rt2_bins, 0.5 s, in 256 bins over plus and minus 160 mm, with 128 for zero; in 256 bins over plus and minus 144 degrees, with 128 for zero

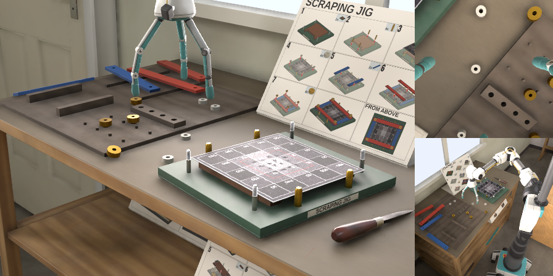R 531 -237 115, 0 0 -100, 11 99 0, 162, tips 0 -88 200, 76 44 200, -75 43 200. Base. Camera -565 -989 508, 79 49 -36, 53 -85 0

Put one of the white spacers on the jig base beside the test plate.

0 57 91 112 128 128 128 77 128 143 128 116 122 128 141 121 128 128 128 128
